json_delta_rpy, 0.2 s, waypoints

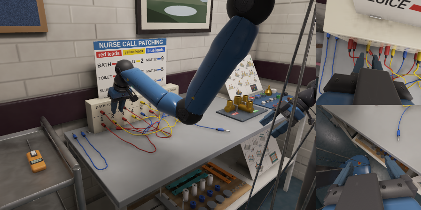R 285 34 881, -6 68 -73, 100 9 0, 94. L 351 685 898, 29 30 -91, 72 -69 0, 27. Base. Camera -560 358 1269, 93 14 -35, 15 -99 0

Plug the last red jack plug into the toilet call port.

{"right": {"position": {"x": 0.0, "y": 0.1, "z": 0.0}}, "left": {"position": {"x": -22.3, "y": -32.5, "z": 14.0}, "rotation": {"roll": -1.2, "pitch": 1.1, "yaw": 0.0}}, "base": {"forward": 0.2, "left": 0.1, "turn_left": 0.0}}
